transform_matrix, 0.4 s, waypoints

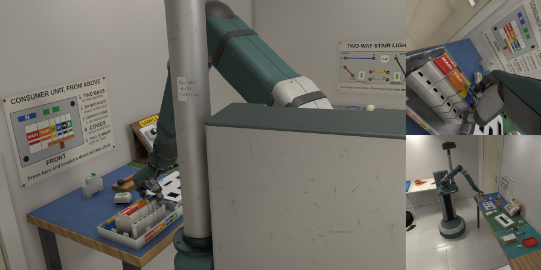R 328 528 66, 25 -2 -97, 16 99 2, 25, tips 13 18 124, 15 71 125, 7 45 63. Base. Camera -520 -62 586, 86 41 -31, 41 -91 -6
matrix: -0.955 0.155 0.254 0.328 0.155 0.988 -0.020 0.528 -0.254 0.021 -0.967 0.066; gripper: 0.025; thumb: 0.013 0.018 0.124; index: 0.015 0.071 0.125; middle: 0.007 0.045 0.063
base: 0.000 0.000 0.000

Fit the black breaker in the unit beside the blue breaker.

matrix: -0.955 0.157 0.250 0.329 0.154 0.988 -0.031 0.526 -0.251 0.009 -0.968 0.047; gripper: 0.010; thumb: 0.017 0.046 0.117; index: 0.019 0.045 0.117
